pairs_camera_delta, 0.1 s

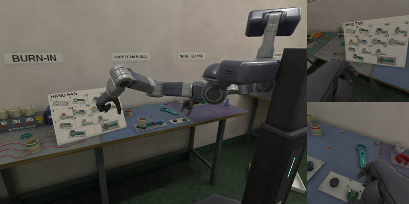R 239 75 1202, -39 91 14, -40 -30 86, 35, tips 15 13 124, 15 81 126, 6 43 74, -10 40 66, -22 39 60. L -195 41 759, 12 76 64, 94 13 -33, 37, tips 15 -11 124, 15 -82 126, 7 -44 74, -10 -40 66, -21 -39 60. Base. Camera 533, 1 -95 -32

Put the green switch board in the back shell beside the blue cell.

R: position x=-1 y=+19 z=+6 rotation rx=-0.3 ry=+0.2 rz=+0.1 grip=-1 thumb thumb_x=+0 thumb_y=+0 thumb_z=+0 index index_x=+0 index_y=-1 index_z=+0 middle middle_x=+0 middle_y=+0 middle_z=+0 ring ring_x=+0 ring_y=+0 ring_z=+0 little little_x=+0 little_y=+0 little_z=+0 | L: position x=+0 y=+0 z=+0 grip=+1 thumb thumb_x=+0 thumb_y=+0 thumb_z=+0 index index_x=+0 index_y=+0 index_z=+0 middle middle_x=+0 middle_y=+0 middle_z=+0 ring ring_x=+0 ring_y=+0 ring_z=+0 little little_x=+0 little_y=+0 little_z=+0 | base forward=+0 left=+0 turn_left=+0.0
